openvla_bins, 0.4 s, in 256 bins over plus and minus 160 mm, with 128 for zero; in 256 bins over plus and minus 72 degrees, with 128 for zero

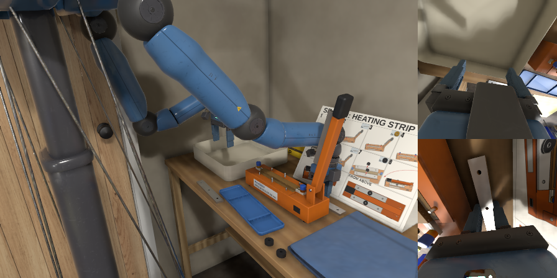R 376 198 989, -5 96 27, 88 -8 47, 28. L 60 8 1247, 8 94 34, 53 25 -81, 94. Base. Camera 1347, -8 -94 -34

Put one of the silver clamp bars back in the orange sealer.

127 120 125 128 128 128 60 128 128 128 128 128 128 255 128 128 128
